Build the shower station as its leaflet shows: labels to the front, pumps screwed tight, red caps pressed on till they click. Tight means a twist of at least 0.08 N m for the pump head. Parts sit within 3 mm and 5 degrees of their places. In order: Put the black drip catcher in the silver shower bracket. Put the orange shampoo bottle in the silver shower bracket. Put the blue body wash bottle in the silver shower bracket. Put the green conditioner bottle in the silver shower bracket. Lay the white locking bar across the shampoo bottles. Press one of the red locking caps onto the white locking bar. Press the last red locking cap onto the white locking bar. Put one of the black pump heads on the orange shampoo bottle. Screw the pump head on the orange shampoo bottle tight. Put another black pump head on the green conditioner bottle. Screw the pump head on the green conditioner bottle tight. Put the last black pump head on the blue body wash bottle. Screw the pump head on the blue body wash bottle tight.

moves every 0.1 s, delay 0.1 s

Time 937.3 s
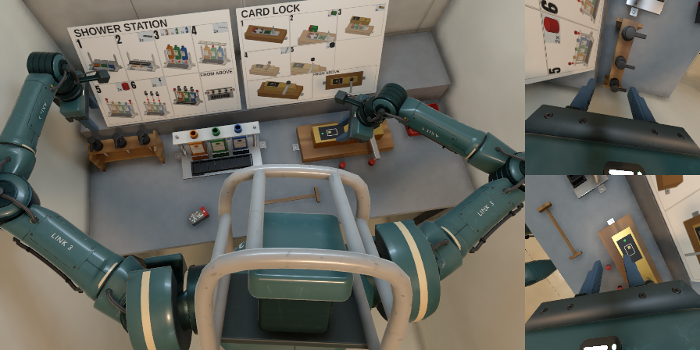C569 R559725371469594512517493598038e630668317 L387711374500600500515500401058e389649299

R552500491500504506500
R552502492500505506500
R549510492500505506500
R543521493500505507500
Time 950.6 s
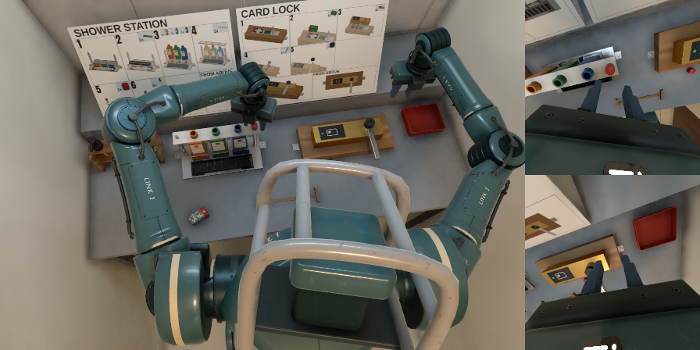C569 R606726402500600500600500504034e623671331 L497726378499600500594500466038e439645334

B500490485
hold
hold
hold
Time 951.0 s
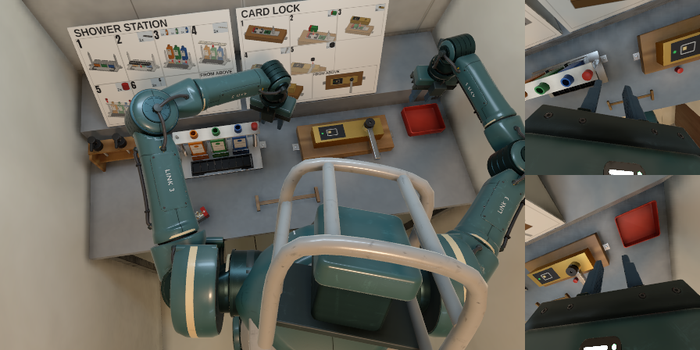C569 R616726399500600501600500500034e633671325 L506726379499600500593501463038e449645338

hold
hold
hold
hold
L510500497501513500500
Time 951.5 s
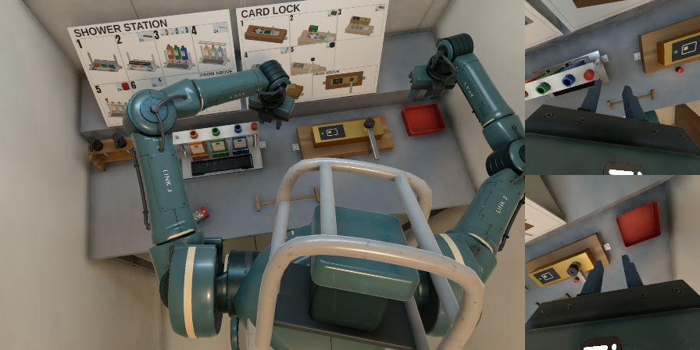C569 R615726399500600500600500500034e632671326 L505726379500600500593500463038e448645338

L521500493503526499500
L529500490504535499500
L532500489505540500500
L533502488506543501500
